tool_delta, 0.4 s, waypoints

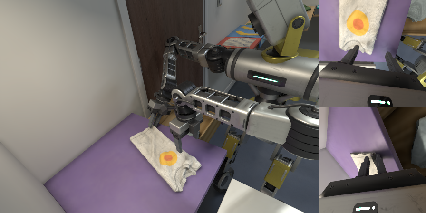R -117 556 635, -49 81 -31, 69 58 44, 19. L 31 482 435, -1 100 0, 76 1 65, 77. Base. Camera 719, -9 58 81, 99 15 0

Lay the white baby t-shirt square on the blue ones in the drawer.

R500500497500500500500 L500500500 B500500500
